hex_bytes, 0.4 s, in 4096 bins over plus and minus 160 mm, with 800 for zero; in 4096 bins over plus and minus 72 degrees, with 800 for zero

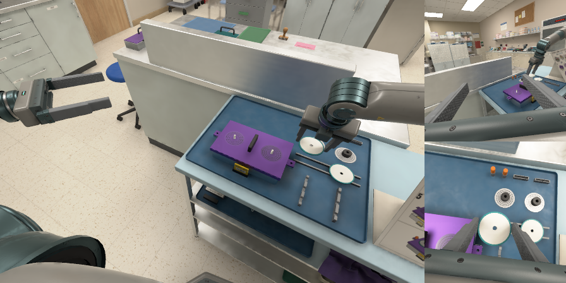R 331 493 424, 18 92 33, 87 0 -49, 79. L -285 296 436, 89 7 46, 46 -4 -89, 128. Base. Camera 602, 0 76 66, 100 0 0

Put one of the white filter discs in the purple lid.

7773ED6808008008006BA7FE7FC7FF800800800000800800800
